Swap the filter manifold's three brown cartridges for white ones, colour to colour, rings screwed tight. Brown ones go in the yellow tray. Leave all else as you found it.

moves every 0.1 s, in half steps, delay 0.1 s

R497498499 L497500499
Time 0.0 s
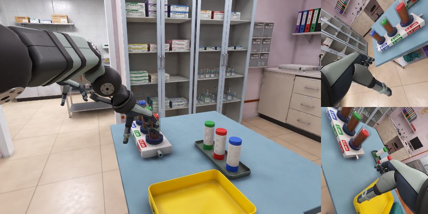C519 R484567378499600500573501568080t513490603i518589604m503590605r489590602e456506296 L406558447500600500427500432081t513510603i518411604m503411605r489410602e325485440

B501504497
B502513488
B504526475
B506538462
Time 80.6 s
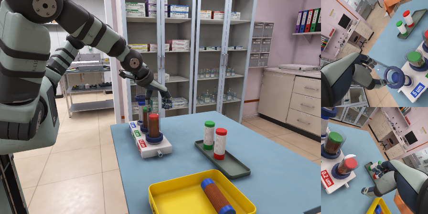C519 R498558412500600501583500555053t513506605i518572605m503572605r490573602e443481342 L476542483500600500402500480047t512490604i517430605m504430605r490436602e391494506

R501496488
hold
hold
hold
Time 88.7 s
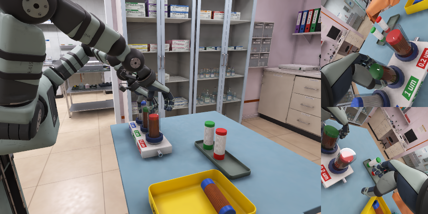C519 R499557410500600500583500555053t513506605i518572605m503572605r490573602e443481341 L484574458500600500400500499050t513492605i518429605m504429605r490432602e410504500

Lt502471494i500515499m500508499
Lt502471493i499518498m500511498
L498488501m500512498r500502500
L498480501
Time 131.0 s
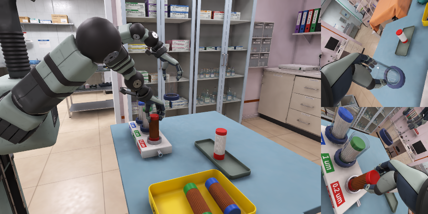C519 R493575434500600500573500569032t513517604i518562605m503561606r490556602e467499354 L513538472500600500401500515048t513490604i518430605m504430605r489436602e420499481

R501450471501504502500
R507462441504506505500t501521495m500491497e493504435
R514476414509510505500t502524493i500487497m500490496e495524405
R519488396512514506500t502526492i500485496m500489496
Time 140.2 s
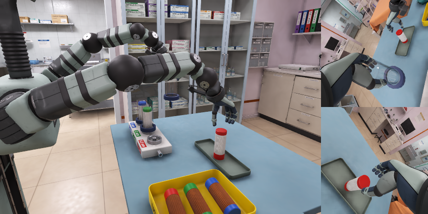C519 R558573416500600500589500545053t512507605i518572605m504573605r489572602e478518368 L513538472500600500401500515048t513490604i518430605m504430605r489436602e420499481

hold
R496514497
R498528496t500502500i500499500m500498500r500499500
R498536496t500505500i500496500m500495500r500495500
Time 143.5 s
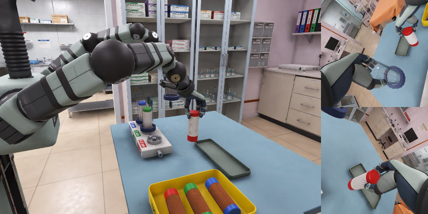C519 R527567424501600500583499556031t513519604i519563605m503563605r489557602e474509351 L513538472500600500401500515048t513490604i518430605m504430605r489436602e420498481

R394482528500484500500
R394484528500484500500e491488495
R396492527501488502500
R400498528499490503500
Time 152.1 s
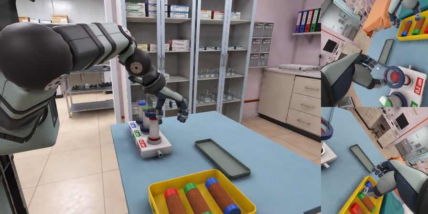C519 R508557385500600500593500537053t512506605i518572605m503572605r489573602e457506317 L492546433500600501401500515048t513490605i518430605m504430605r489436602e414492479

L496506502
hold
hold
hold
hold
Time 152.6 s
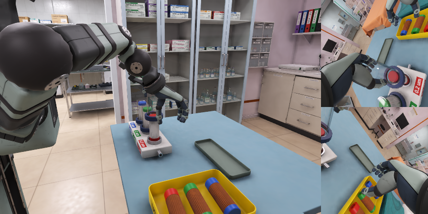C519 R508557385500600500593500537053t512506605i518572605m503572605r489573602e457506317 L492548433500600501401500515047t514490605i518430605m504430605r489436602e414492479

hold
L498522501
L497546499
L496564500
L496570502e526534517
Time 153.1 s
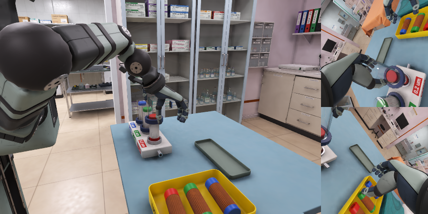C519 R508557385500600500593500537053t512506605i518572605m503572605r489573602e457506317 L492555433500600501401500515047t514490605i518430605m504430605r489436602e417495480

L496568502
L496560500
L496546500
L497532499
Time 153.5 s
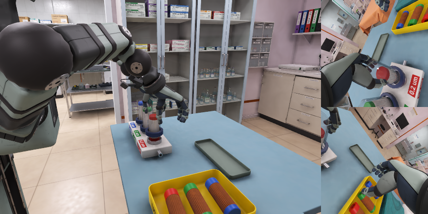C519 R508558385500600500593500537053t512506605i518572605m503572605r489573602e457506317 L492569433500600501401500515047t514490605i518430605m504430605r489436602e421501482

L496524502
L496520502t501478496i499514499m500508499
Lt500492500i500505500m500503500
L497502499t500501500i500499500m500499500
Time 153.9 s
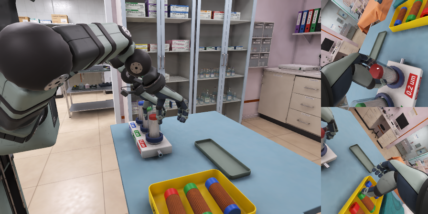C519 R508557385500600500593500537053t512506605i518572605m503572605r489573602e457506317 L492574433500600501401500515048t513490605i518429605m503430605r489436602e422503483

Lr500499500
R498498501 Li500499500m500499500r500498500
Lt501500500i500499500m500499500
L496500502t501502500i500497500m500497500r500496500
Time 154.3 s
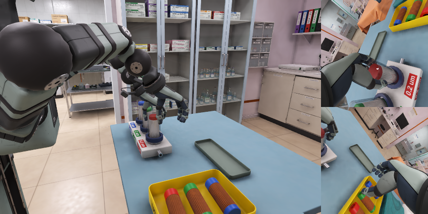C519 R508557385500600500593500537053t512506605i518572605m503572605r489573602e457506317 L492574433500600501401500515052t513493605i518427605m503428605r489434602e423503483

Lt500507500i500494500m500494500r500492500
Li500495500r500491500
Lt499503500i500498500m500498500
Lt499499500i500501500m500501500
Li499502500m500502500
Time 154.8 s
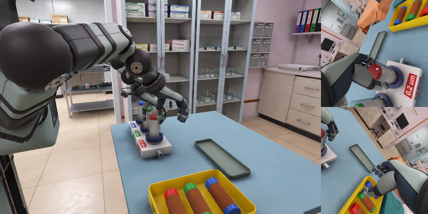C519 R508557385500600500593500537053t512506605i518572605m503572605r489573602e457506317 L492574433500600501401500515062t513498605i518423605m503424605r489425602e423503483

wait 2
Li500501500
L498494501t500503500i500498500m500497500r500497500
L498474501t500504500i500496500m500495500r500495500
L498450501m500496500
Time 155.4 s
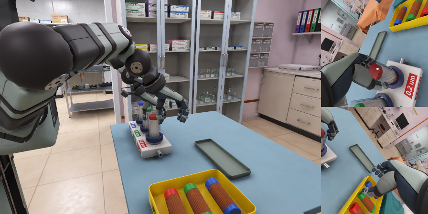C519 R508557385500600500593500537053t512506605i518572605m503572605r489573602e457506317 L492572433500600501401500515064t512499605i517423605m503422606r489422602e422502482

L496436506
L492436515500498500500
L481450544498492501500
L473464573498488501500e463492548
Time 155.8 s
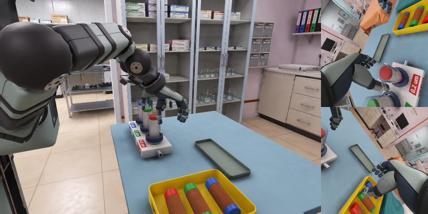C519 R508557385500600500593500537053t512506605i518572605m503572605r489573602e457506317 L491560437500600501401500513068t512501605i517421605m503420605r489420602e416496484

L467478593500484500500e458498560
L463486599500480500500e454500557
L462492602500476500500e451502554
L461494600500476500500e452506552
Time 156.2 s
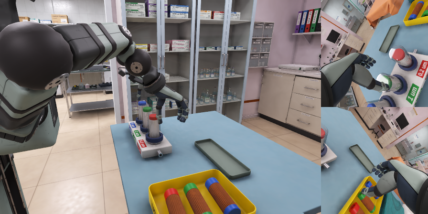C519 R508557386500600500593500537053t512506605i518572605m503572605r489573602e457506317 L484557457500600500400500499068t512501605i517421605m503420605r489420602e406496497

L463496599500476500500
L463498599500478500500
L464498601500480500500
L464498597500482500500
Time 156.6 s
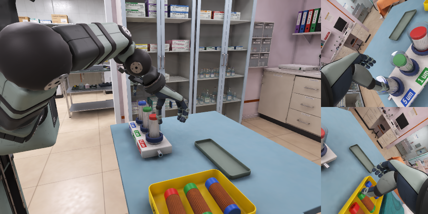C519 R508557385500600500593500537053t512506605i518572605m503572605r489573602e457506317 L477556478500600500402500482068t512501605i517421605m503420605r489420602e394498507

L470498581500486500500
L476498560500490500500
L487498533
hold
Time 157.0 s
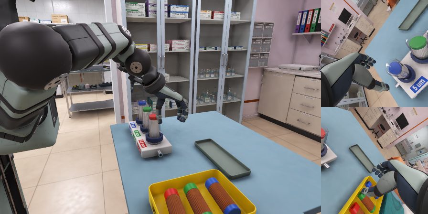C519 R508557386500600500593500537053t512506605i518572605m503572605r489573602e457506317 L472556492500600499403500475068t512501605i517421605m503420605r489420602e387501512

hold
hold
hold
hold
hold
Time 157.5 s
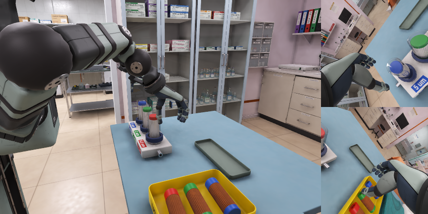C519 R508557386500600500593500537053t512506605i518572605m503572605r489573602e457506317 L472556492500600500403500475068t512501605i517421605m503420605r489420602e387501512

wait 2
B497501499
L497498499 B487505497
B474512495
B461518492
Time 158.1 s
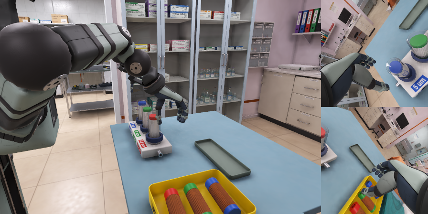C519 R506558385499600500593501536053t512506605i518572605m503572605r489573602e450506317 L471557491499600500403499475068t512501605i517421605m503420605r489420602e382500512

B452521490
B446524489
B444525489
R504504500500500500500 B446524489
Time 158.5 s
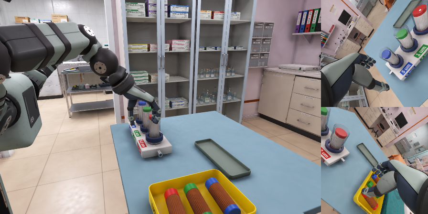C519 R480557381500600500594500533053t512506605i518572605m503572605r489573602e424506315 L448555489501600500402500478068t512501605i517421605m503420605r489420602e361500512

B453521490
B463517492
B474511495
R504502500 B488505498
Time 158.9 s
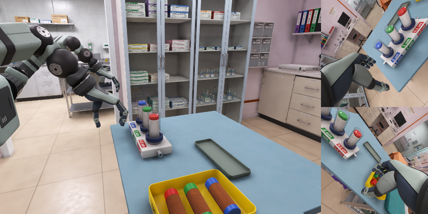C519 R459557379500600500595500531053t512506605i518572605m503572605r489573602e404506314 L430556487501600499402500481068t512501605i517421605m503420605r489420602e346501513

hold
hold
hold
hold
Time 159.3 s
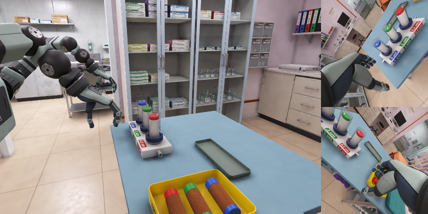C519 R459558379500600500595500531053t512506605i518572605m503572605r489573602e403506314 L430556487500600499402500481068t512501605i517421605m503420605r489420602e346501513

hold
hold
hold
L502502499
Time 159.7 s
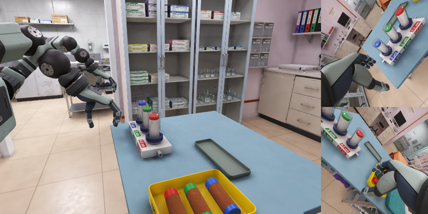C519 R458557379500600500595500531053t512506605i518572605m503572605r489573602e403506314 L429556487500600500402500481068t512501605i517421605m503420605r489420602e346500513

hold
hold
Lt502499500i500498500
Lt522486501i501489497m500494500r500498500
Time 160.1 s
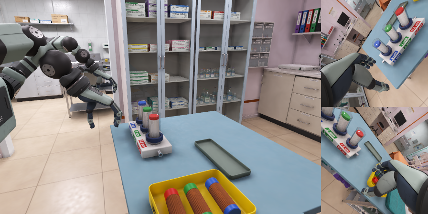C519 R458557379500600500595500531053t512506605i518572605m503572605r489573602e403506314 L429556487500600500402500481068t512501605i517421605m503420605r489420602e346500513

Lt543464492i503476491m500479498r499490498
Lt546443476i504469483m500467492r498473491
Lt523432462i504472481m500463485r497467485
Lt493442463i503482485m501472483r497474486
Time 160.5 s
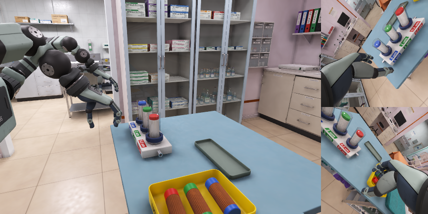C519 R458557379500600500595500531053t512506605i518572605m503572605r489573602e403506314 L429556487500600500402500481054t561460593i520393594m503394602r488402598e346500513

Lt483464477m501486490
Lt494489491r499495495
Lt497501503i501504504m500513510r500503502
Lt495509511i501510509m500559516r502535515
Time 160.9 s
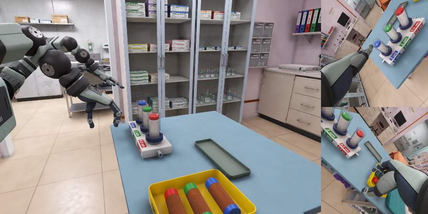C519 R458557379500600500595500531053t512506605i518572605m503572605r489573602e403506314 L429556487500600500402500481025t552415563i523381583m504374589r486383586e346500513

Lt485513515i502520516m500588488r505576501
Lt479514512i501518513m501573457r505578468
Lt483511507i501513508m500536450r503549450
Lt489506502i500510505r501515464
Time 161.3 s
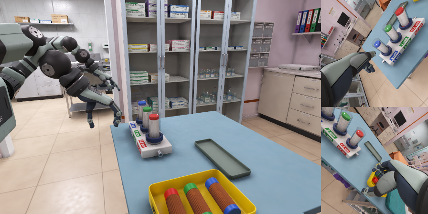C519 R458557379500600500595500531053t512506605i518572605m503572605r489573602e403506314 L429556487500600500402500481000t535429579i524400599m504465572r491464577e346500513

Lt495502500
Lt498502500m500500497r500500495
Rt502501500i500502500 Lr500499496
Rt521512500i500510499m500507501r500502500 Lt500502500
